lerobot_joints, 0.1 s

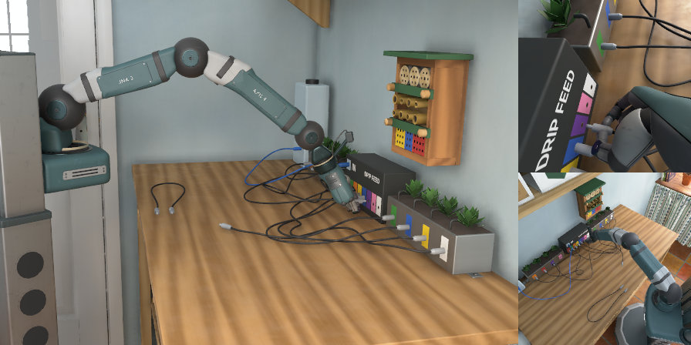R joints 39 62 67 21 110, 665 -456 34, 81 7 -59, -42 -62 -66, 0, tips 18 36 107, 18 57 109, 6 45 63. Torso joints 649. Base. Camera -629 -1430 479, 67 71 -22, 73 -69 2
{"j1.pos": 39.0, "j2.pos": 62.2, "j3.pos": 66.5, "j4.pos": 21.2, "j5.pos": 110.0, "grip.pos": 0, "thumb_x.pos": 18.0, "thumb_y.pos": 35.7, "thumb_z.pos": 106.6, "index_x.pos": 18.3, "index_y.pos": 57.0, "index_z.pos": 108.7, "middle_x.pos": 6.1, "middle_y.pos": 45.0, "middle_z.pos": 63.2, "t1.pos": 648.7, "forward.pos": 0.0, "left.pos": 0.0, "turn_left.pos": 0.0}

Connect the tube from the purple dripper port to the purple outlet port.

{"j1.pos": 39.0, "j2.pos": 62.7, "j3.pos": 65.5, "j4.pos": 21.7, "j5.pos": 110.1, "grip.pos": 0, "thumb_x.pos": 21.8, "thumb_y.pos": 61.0, "thumb_z.pos": 87.7, "index_x.pos": 24.5, "index_y.pos": 32.2, "index_z.pos": 89.2, "middle_x.pos": 6.1, "middle_y.pos": 45.1, "middle_z.pos": 63.2, "t1.pos": 648.7, "forward.pos": 0.0, "left.pos": 0.0, "turn_left.pos": 0.0}
